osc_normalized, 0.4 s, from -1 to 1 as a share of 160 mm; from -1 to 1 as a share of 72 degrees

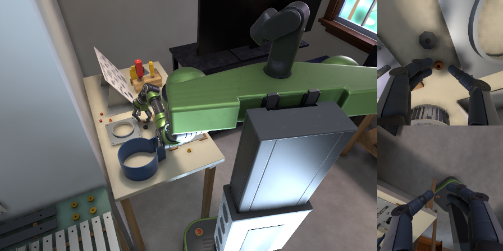R 481 -179 941, 0 0 -100, -56 -83 0, 24, tips 0 -21 146, 12 20 147, -12 20 147. L 648 410 823, 0 0 -100, 24 97 0, 30, tips 0 24 146, 12 -23 146, -12 -23 147. Base. Camera -462 300 1867, 70 -11 -71, -14 -99 1

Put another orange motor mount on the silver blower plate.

[0.000, 0.000, 0.000, 0.000, 0.000, 0.000, 0.62, 0.000, 0.000, 0.000, 0.000, 0.000, 0.000, 0.000, 0.000, 0.000, -0.004, -0.001, -0.019, 0.000, 0.000, 0.000, 0.52, 0.000, 0.000, 0.000, 0.000, 0.000, 0.000, 0.000, 0.000, 0.000, 0.000, 0.000, 0.000]
